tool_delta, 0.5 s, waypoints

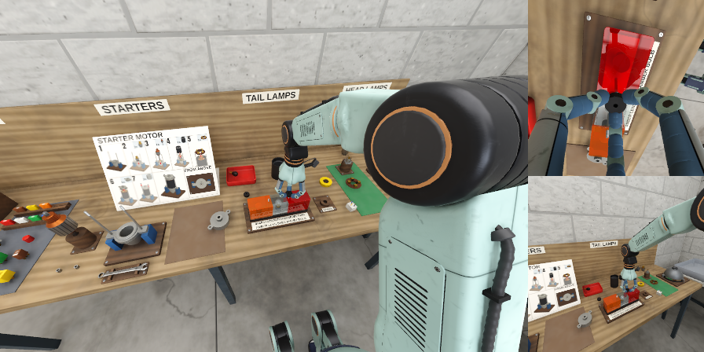R 94 501 432, 0 100 -1, -12 -1 -99, 19, tips 0 -18 145, 15 8 145, -16 8 146. Base. Camera 615, 0 69 72, 100 0 0

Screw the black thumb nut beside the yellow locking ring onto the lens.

R500500507500500500485t500514493i482491489m520488488 B500500500
